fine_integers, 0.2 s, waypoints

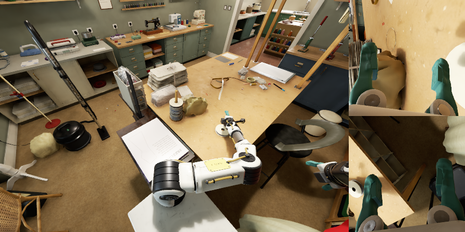R 528 -155 1168, 42 3 -91, -45 -86 -23, 72. L 664 310 1004, 66 59 -46, -33 -32 -89, 72. Camera -6 62 1675, 43 54 -73, 78 -62 0
52781,-15531,116792,-28395,7579,-6175,7200,66433,31004,100366,-19145,8394,-5316,7200

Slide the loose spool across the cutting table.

52781,-15520,116781,-28401,7576,-6175,7200,66802,30608,98409,-18702,8318,-5290,7200
